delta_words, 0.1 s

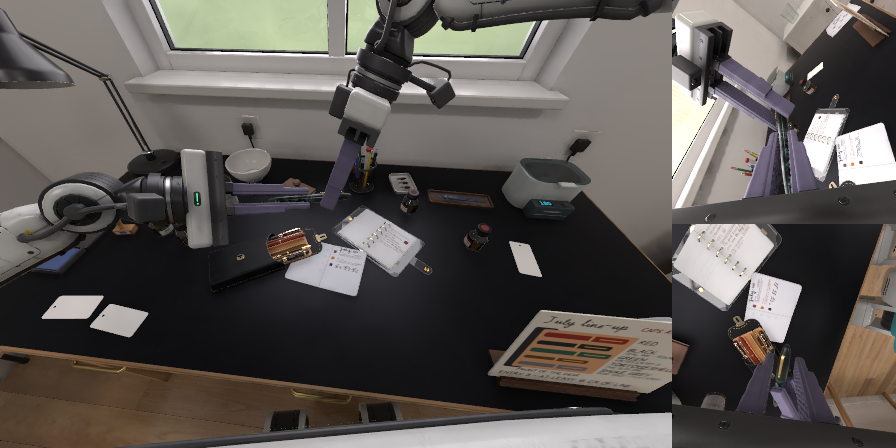R -9 254 294, -34 93 -15, -14 -20 -97, 28. L -61 259 292, 87 32 38, 5 70 -71, 12. Base. Camera 483, 0 74 67, 100 0 0

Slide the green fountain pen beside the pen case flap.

R right 5 tipaway 7 ccw 3 tipright 13 L up 6 tipaway 1 tipleft 7 close 12
